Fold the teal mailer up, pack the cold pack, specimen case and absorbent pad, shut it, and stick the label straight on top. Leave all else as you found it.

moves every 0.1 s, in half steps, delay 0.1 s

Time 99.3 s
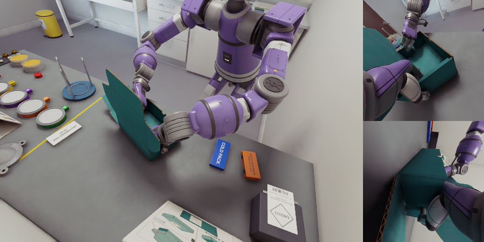C548 R453632370436544437565487425000t519537606i519551607m506545563r490543556e464606491 L492637334501599487568490427024t515468623i521429625m504428625r487431622e572577347

L505502494498500501500t501492498i500508498m500504500
L507500492500500503500t501491498i500509499
L507500492502500506500i500509498
L505500494509500508500t501490497i500511498m500504499r500503499
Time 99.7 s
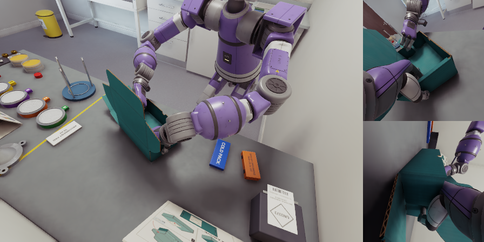C548 R453632370436544437565487425000t519537606i519551607m506545563r490543556e464606491 L493637333498599487568492427022t516466623i521429625m504429625r487431622e574577346

L502500493515502514500t501488496i499512497m500506498
L504500492519502518500t501487496i499513497
L507500492524502522500t501487496m500506498
L505500494524502522500t502486496i500513497
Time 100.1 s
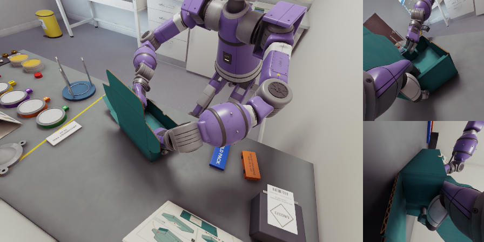C548 R453632370436544437565487425000t519537606i519551607m506545563r490543556e464605491 L493637332487599500567509426017t515464622i521432625m504431625r487432621e576581347

L502500496516502515500t502486495i500513496m500506498r501503499
Lt502486495i500514496m500506498r501504499
hold
Lt502485494i499513496m500506498
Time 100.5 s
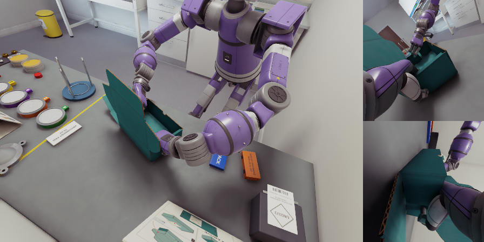C548 R453632370436544437565487425000t520537606i519551607m506545563r490543556e464605491 L493637332480598507566518427012t516461622i521435625m504434624r488434621e576583347

Lt502484494i499513496r500503500
Rt505521487 Lt502483494i499513496
Lt502482493i500514496m501505499r500503500
Lt502481492i500514495m501506498r500504499
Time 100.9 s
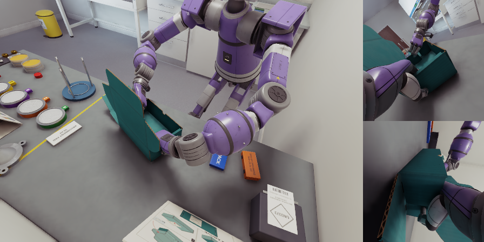C548 R453632370436544437565487425000t520537606i519551607m506545563r490543556e464606491 L493637332480598507566518427006t515459621i521438624m504437623r488436621e576583347

Lt503481492i500514495m500506498r500504499
Lt503480491i499515495m500506498
Rt504517490i504484484 L498502501495500504500t503479490i499515494m500506498
Rt504514493i504486487 L498502504483498510500t503480491e540498487
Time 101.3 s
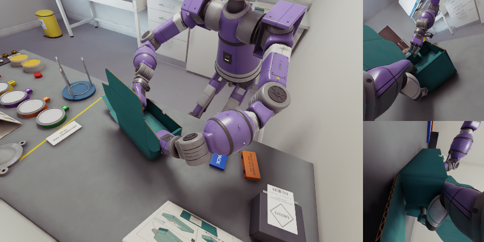C548 R453632370436544437565487425000t520537606i519551607m506545563r490543556e464606491 L493637332480598506565518427004t515458622i521440624m504439623r488438621e577583347

Rt503512494i503487488 L498502504475496516500t502483493i499512495m500505498
Rt503511496i503489490 L498500504472496519500t502486494i499510496m500504498r500502500
Rt503509496i503490491 L498502504473496518500t502488495i500509497m500503499
Rt502509496 L496502505472496519500t501489496i500508498
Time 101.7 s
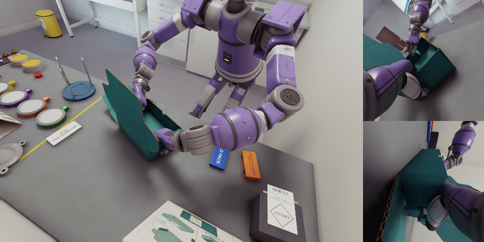C548 R453632370436544437565487425000t519537606i519551607m506545563r490543556e464606491 L492637332469594487566511425004t515459622i520440624m504439624r487438621e588584345

Rt502508497i502491492 L498504504472496519500t501489496i500507498m500502499
L498504504472496519500t501489496i500506498
Rt502507497i502491493 L497504502472496519500t501488496i500506498m500503499
L497506502470496517500e530496497
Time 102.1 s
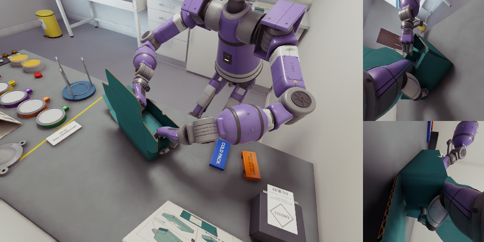C548 R453632370436544437565487425000t519537606i520551607m506545563r490543556e464606491 L492637332458584467567505426005t515460623i521441624m504439624r487439621e596585345

L497508502475498516500t501488496m500502500
L498514501482498516500r500502499
Ri502492493 L500520500488500514500i499505499
L502524499490500510500
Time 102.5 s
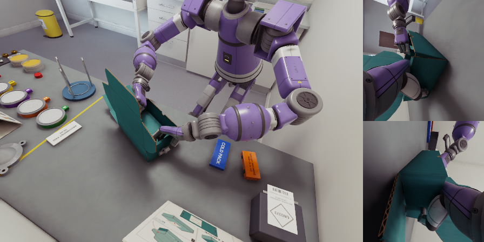C548 R453632370436544437565487425000t519537606i519551607m506545563r490543556e464606491 L491638332449573455568502426005t515461623i521441624m504440624r487439621e601585345

L502528499492500506500
L503532498i500505498r500501500
L503534498495502504500
hold
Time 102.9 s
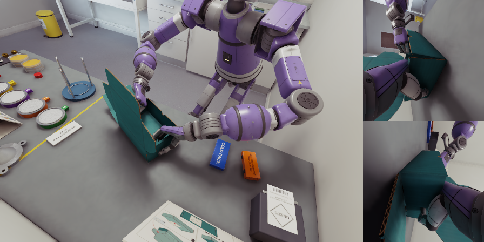C548 R453632370436544437565487425000t519537606i519551607m506545563r490543556e464606491 L491638332448572454568502427005t515461623i520441624m504440624r487439621e602586345

R504504495 L502532499
R510504490 L502526499492502503500
R512504486 L500520500
R515504484 L500514500
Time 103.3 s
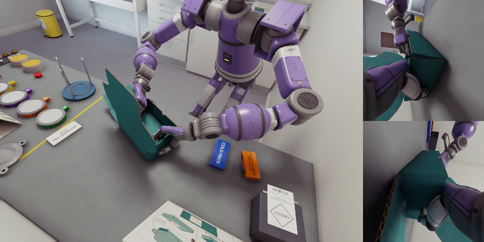C548 R453632369436544437565487425000t519536606i519551607m506545563r490543556e464607490 L491638332448572454568502427005t515461623i521441624m504440624r487439621e602585345

R513502488t501504499i501496497 L500512500
R510498493t500501500i500499500
R506494498t500499500i500501500 Lt501487495
R503490500i500501499
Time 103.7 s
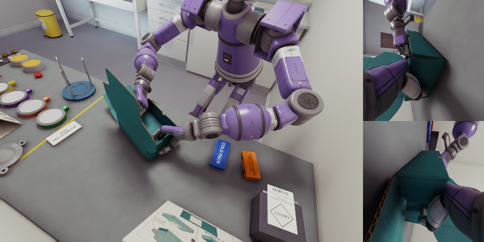C548 R455632368436544437565487425000t519534607i519553609m506545563r490543556e464607489 L491637332448571453568502426005t516461623i521441624m504440624r487439621e602585345

R501466504502500493500t500501499i500499498
R502428509508502481500t500500499i500500499
R499410516514502475500t500495501i499506499m500500501r500500501 L500512497i500507498m500503499
R495420524514502475500t499489501i498514500m500498504r500498505 Lr501502499
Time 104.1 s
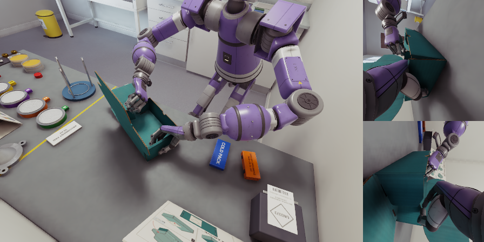C548 R455620370440553440563484424002t519533606i519555607m506545563r490543556e458597490 L491638332447571453568502426005t515460623i521441624m504439624r487439621e602586345

R486444531510502477500t499496500i499507500m500497505r500497506
R476466535508502481500t498494501i499508501m500498508r500498507
R470478537508502484500t498496499i499505500m500500506r500499505
R469484538508502484500t499491500i499510500m500501505
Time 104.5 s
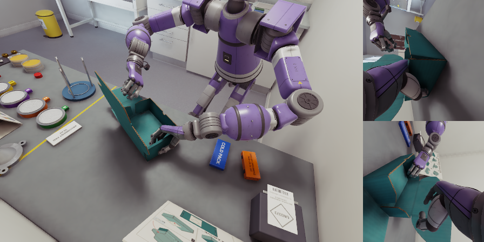C548 R452612377448565445559481422015t517524607i517567608m506543571r490540564e454586495 L491638332447571453568501426005t515460623i521441624m504439624r488439621e602586345

R470484540506502485500t499495499i499505500m500501503r500500502e492452536
R470484540506500485500t499492502i499507500
R470484540508500487500
R470486537509502486500t499492507i499509505
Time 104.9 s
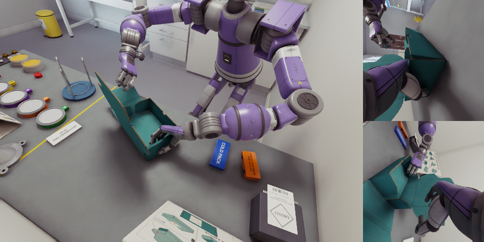C548 R446609385454572448556479420029t516515608i516575608m506544574r490540566e453577502 L491638332447571453568501426005t515460623i521441624m504439624r488439621e602586345

R469486538508502484500t499496504i499504502
R469486538508502484500t499494509i499507508
R470484540506502485500i500506507
R472484539506502485500t500496508i500505508
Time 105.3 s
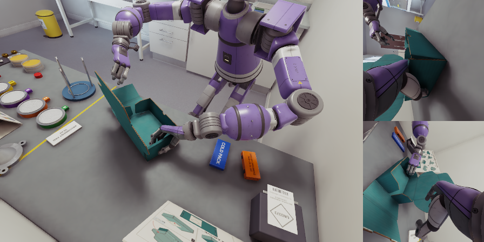C548 R440606394462580453553477418041t515508618i515584616m506544574r490540566e454573508 L491638332447571453568501426005t515460623i521441624m504439624r488439621e602586345

R472486539506502485500t500498504i500503506
R470490537508502487500t501498504i500503506
R472496536508500487500t500497503i500504505
R472502533508500484500t501496502i500504503
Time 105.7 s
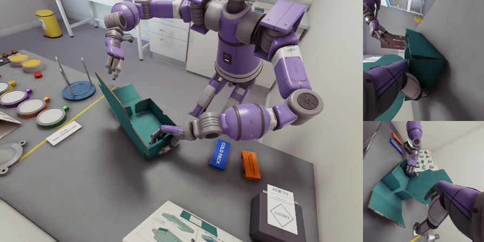C548 R434604402469585457550476417047t515505624i515590624m506544574r490540566e455571512 L491638332447571453568501426005t515460623i521441624m504439624r488439621e602586345

R474514529508502484500t501496501i500503501
R474524525506502485500t500495500i500504500
R474532525508502487500t499496500
R474538522508502487500t499495500i500505500
